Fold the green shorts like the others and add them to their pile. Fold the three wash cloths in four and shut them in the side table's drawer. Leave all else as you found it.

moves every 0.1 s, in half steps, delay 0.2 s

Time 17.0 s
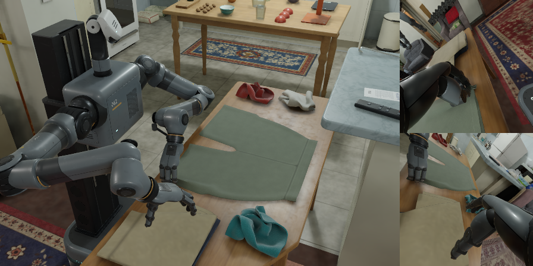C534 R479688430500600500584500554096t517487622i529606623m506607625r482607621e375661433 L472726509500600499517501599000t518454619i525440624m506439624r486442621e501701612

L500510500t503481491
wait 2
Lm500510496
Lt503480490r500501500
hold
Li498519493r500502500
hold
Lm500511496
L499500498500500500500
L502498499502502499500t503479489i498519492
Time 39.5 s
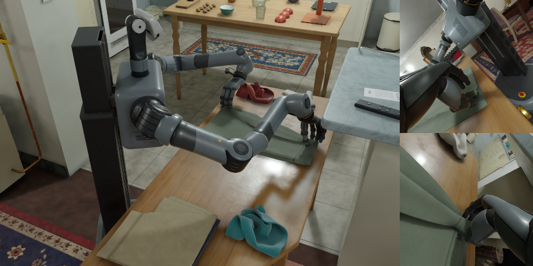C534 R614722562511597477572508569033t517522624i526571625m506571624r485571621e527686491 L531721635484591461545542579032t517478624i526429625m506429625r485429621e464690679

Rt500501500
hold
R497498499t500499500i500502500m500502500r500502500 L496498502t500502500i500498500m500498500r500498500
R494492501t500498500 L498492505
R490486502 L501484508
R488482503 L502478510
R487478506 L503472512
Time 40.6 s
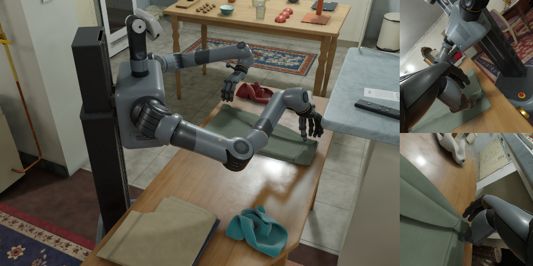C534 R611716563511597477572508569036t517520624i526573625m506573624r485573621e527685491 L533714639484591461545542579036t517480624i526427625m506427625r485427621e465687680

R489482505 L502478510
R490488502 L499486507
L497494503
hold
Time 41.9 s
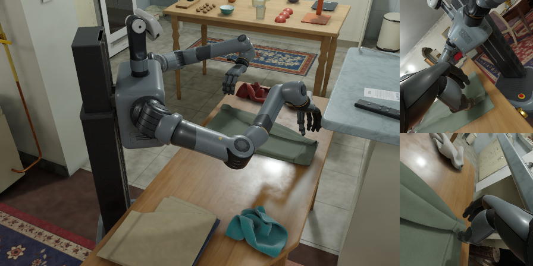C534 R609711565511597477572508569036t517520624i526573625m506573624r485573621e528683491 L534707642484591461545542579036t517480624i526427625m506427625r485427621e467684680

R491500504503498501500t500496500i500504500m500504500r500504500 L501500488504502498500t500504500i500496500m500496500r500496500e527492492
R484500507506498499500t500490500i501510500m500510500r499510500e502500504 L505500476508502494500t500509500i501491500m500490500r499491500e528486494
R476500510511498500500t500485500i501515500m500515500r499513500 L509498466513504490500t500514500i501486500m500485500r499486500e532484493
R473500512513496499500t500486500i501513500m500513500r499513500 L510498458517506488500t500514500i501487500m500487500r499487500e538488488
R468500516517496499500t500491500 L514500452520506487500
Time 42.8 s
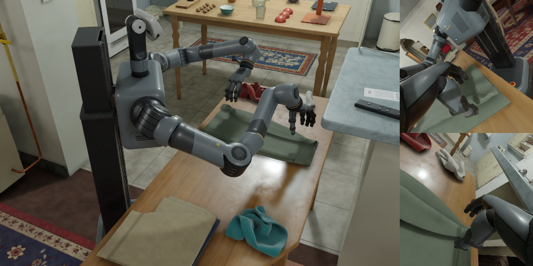C534 R602710570513599492569497572070t517503624i527590625m506590624r484590621e526687486 L540708629493598481554520582069t517496624i527411625m506410625r484410621e473680679

R471502513518496501500 L515504454522506486500e546476480
R474502509518496501500 L514504457522508486500e546484475
R475502509517496499500 L515506459521508484500e548494470
R475506507514496498500 L515508459521508484500e548502466
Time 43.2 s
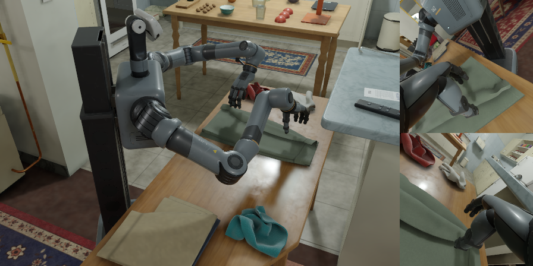C534 R595710574513599507567486573070t517503624i527590625m506590624r484590621e521693482 L545709619504600501560497580070t517497624i527411625m506410625r484410621e482676675

R475512507511498500500 L515510460522506486500e548504464
R478524505 L514522468516504491500
R483536505 L512536473
R485538505 L511542480
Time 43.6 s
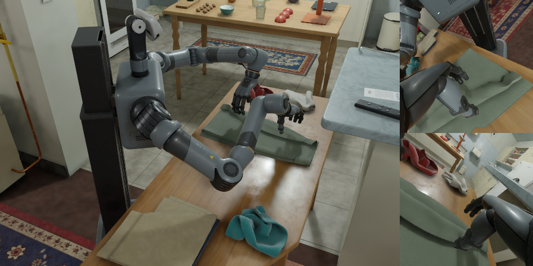C534 R591712576514598515565479573070t517503624i527590625m506590624r484590621e518696479 L548710612512598515562481576070t517497624i527411625m506410625r484410621e487675672

R488530503 L507538486
R494518501 L501524493
hold
hold
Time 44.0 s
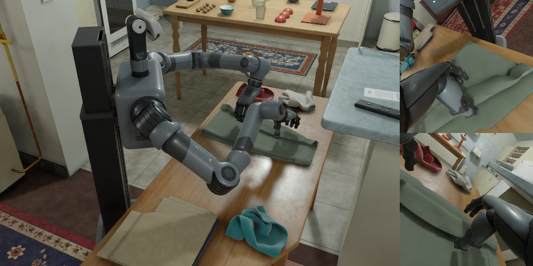C534 R589719577514598515565480573070t517503624i527590625m506590624r484590621e516701479 L551719609513598516563480575070t517497624i527411625m506410625r484410621e491679668

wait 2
R497502499
L497502499
R497504499
L497502499
R497504499 L497502499
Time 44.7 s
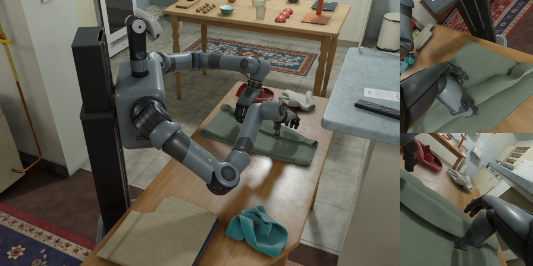C534 R589719577514598515565480573070t517503624i527590625m506590624r484590621e516701479 L551719609513598516563480575070t517497624i527411625m506410625r484410621e490679668

hold
L498502501
R497502499 L498502501
R497504499 L497504499
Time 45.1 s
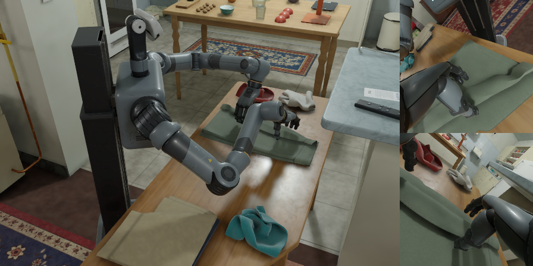C534 R589720577514598515565480573070t517503624i527590625m506590624r484590621e516701479 L551719609513598516563480575070t517497624i527411625m506410625r484410621e490679668

hold
R498504501 L497502499
hold
hold
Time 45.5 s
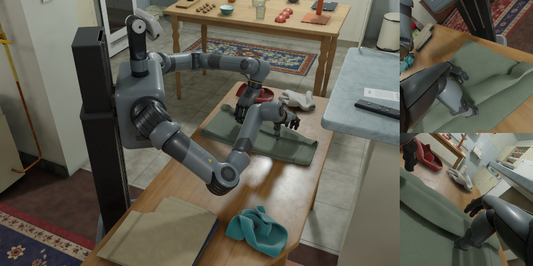C534 R589720577514598515565480573070t517503624i527590625m506590624r484590621e515701479 L551720609513598516563480575070t517497624i527411625m506410625r484410621e490680668

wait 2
R497502499 L497502499
R497504499 L498504501
hold
R497504499 L497504499
R497506499 L497504499
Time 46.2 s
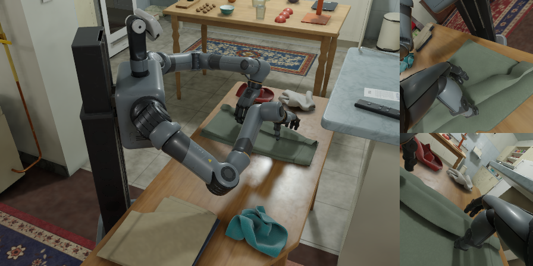C534 R589721577514598515565480573070t517503624i527590625m506590624r484590621e515701479 L551720609513598516563480575070t517497624i527411625m506410625r484410621e490680668

L497504499
R498504501 L500504500
R498504501
R497506499 L497502499
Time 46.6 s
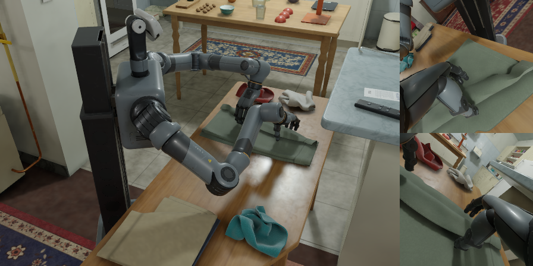C534 R589721577514598515565480573070t517503624i527590625m506590624r484590621e515701479 L551721609513598516563480575070t517497624i527411625m506410625r484410621e490680668

Rt500501500 L497504499
L498504501
hold
L498502501
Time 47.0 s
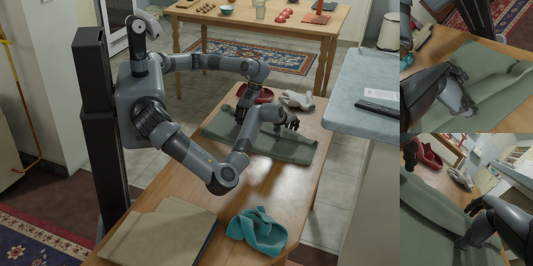C534 R589722577514598515565480573070t516503624i527590625m506590624r484590621e515701479 L551722609513598516563480575070t517497624i527411625m506410625r484410621e490680668

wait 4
L497504499
hold
Rt501501499 L500504500
L500504500
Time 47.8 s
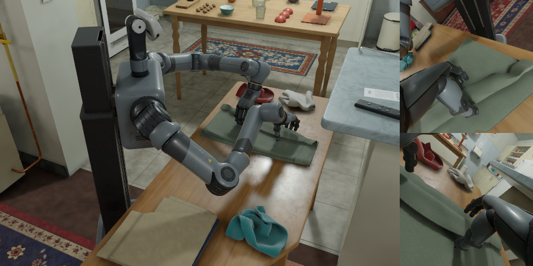C534 R589722577513598515565480573070t517503624i527590625m506590624r484590621e515701480 L551722609513598516563480575070t517497624i527411625m506410625r484410621e490680668

R500506500
R500504500t501501500 L498504501
L498504501
Rt500501501 Lm500499499
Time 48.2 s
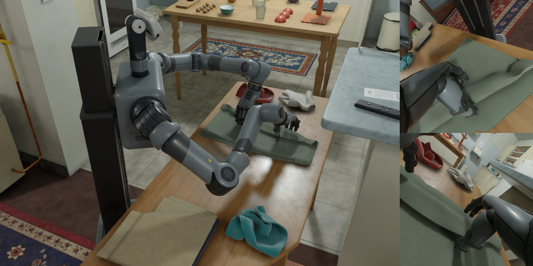C534 R589722577513598515565480573070t517503623i527590625m506590624r484590621e515702480 L551722609513598516563480575070t517497624i527411625m506410625r484410621e490681668

hold
R497504499
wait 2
R497500499 L497498499
R499496498 L498496501m500500501
R500496500 L500496500
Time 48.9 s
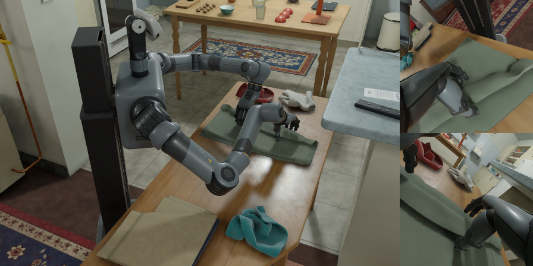C534 R589722577513598515565480573070t517504624i527590625m506590624r484590621e515701480 L551723609513598516563480575070t517497624i527410625m506410624r484410621e490681668

R502498504 L501498502
R503500507 L503500507
R507500512 L507500512
R511500515t500499500 L511500515
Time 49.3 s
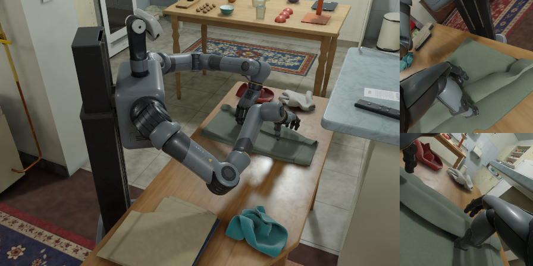C534 R590721578513598515565480573069t517504624i527590625m506590624r484590621e516701480 L552722610513598516563480575070t517497624i527410625m506409625r484410621e490680668

R512502517 L514500516
R512502519 L514500518
R512500519 L514500516
R512500517 L512500517
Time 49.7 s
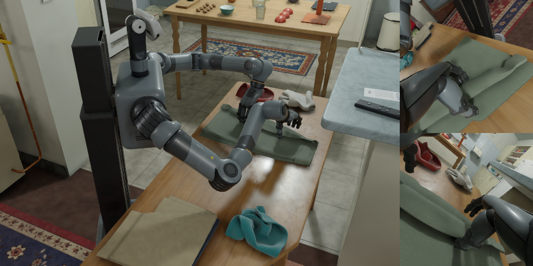C534 R592721581513598515565480573070t517503624i527590625m506590624r484590621e517701483 L555722613513598516563480575070t517497624i527410625m506410625r484410621e490680668

R511500515 L511500515
R510500513 L511500515
R510500513 L510500513
R510500513 L510500513
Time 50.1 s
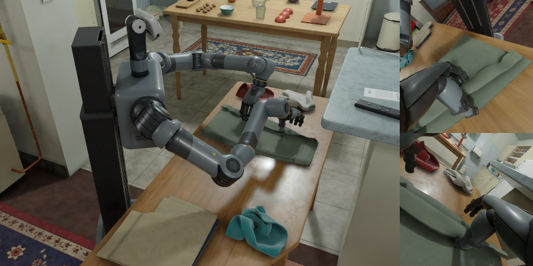C534 R596721585513598515565480573070t517503624i527590625m506590624r484590621e520699488 L558722617513598516563480575070t517497624i527410625m506410625r484410621e491679667

R510498513 L508500514
R508500514 L509500516
R508498514 L511498515
R507498512 L509498511
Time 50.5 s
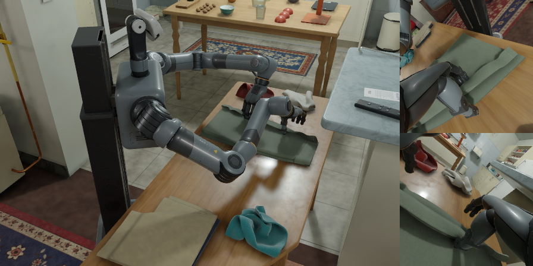C534 R598721588513598515565480573070t517503624i527590625m506590624r484590621e521698491 L560722620513598516563480575070t517497624i527410625m506410625r484410621e492679667

R507500510 L507500510
R506500508 L506500508
R505500507 L503500507
hold
